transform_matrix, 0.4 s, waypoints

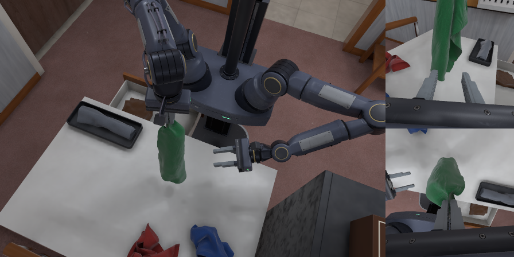R 446 -77 1257, 0 0 -100, 29 -96 0, 3. L 403 83 1014, 35 -88 -31, -93 -37 0, 41. Base. Camera 800 98 1940, -45 -13 -88, -36 93 5
right matrix: 0.957 0.291 0.000 0.446 0.291 -0.957 -0.002 -0.077 0.000 0.002 -1.000 1.257; gripper: 0.003
left matrix: 0.114 -0.928 0.354 0.403 -0.288 -0.372 -0.883 0.083 0.951 -0.001 -0.310 1.014; gripper: 0.041
base: 0.000 0.000 0.000

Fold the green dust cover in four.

right matrix: 0.993 -0.117 -0.002 0.448 -0.117 -0.993 0.004 -0.078 -0.002 -0.004 -1.000 1.257; gripper: 0.000
